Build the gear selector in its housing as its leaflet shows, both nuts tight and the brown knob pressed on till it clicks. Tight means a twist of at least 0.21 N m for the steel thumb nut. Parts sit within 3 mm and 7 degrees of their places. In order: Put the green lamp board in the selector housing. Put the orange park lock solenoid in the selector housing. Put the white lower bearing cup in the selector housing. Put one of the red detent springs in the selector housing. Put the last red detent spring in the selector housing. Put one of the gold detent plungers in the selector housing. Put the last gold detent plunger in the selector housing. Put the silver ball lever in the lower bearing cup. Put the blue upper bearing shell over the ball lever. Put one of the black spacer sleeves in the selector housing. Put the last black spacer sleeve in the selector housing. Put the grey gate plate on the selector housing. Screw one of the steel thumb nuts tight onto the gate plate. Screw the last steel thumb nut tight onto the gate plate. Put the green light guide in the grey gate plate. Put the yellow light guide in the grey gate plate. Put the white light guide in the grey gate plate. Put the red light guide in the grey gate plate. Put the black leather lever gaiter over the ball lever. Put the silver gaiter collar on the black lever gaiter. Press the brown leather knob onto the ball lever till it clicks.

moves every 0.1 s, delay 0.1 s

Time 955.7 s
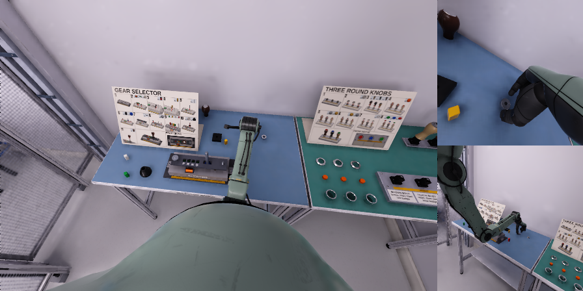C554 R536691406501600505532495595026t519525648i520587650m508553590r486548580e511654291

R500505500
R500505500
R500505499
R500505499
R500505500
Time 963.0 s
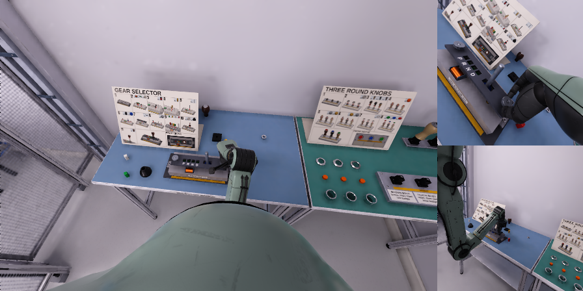C554 R504675354498600505477495597012t520534648i521577650m508553576r486551567e502665252

R489501497498500499500r500499500
R481502494496500498500
R486501487497500498500
R498501481m500498503r500499504
R512500491i500501500m500500505r500499506
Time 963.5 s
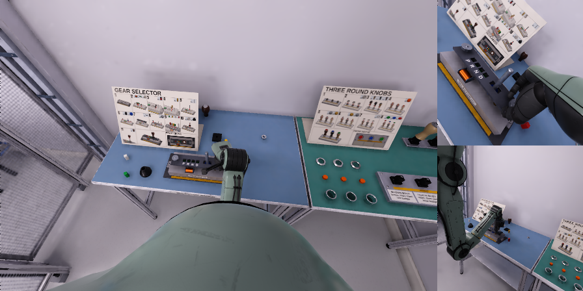C554 R499676351500600501477499597014t520533648i521579650m508553576r486550567e501665250

R523500504499500501500m500499505r500498509
R532500509m500500507
R538500509m500500506
R532501513i497487498
R513499518i499487498
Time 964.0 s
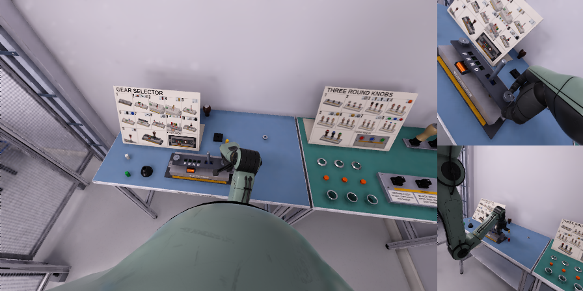C555 R510676351500600500476500597018t520533648i520589651m508552585r487548577e504665252

R495498523i499496500m500500501r500500501
R484499522i499500500m500500502r500500502
R480501509i500502500
R477500495t500499501m500500502
R472499491t503500501i500501500r500500501
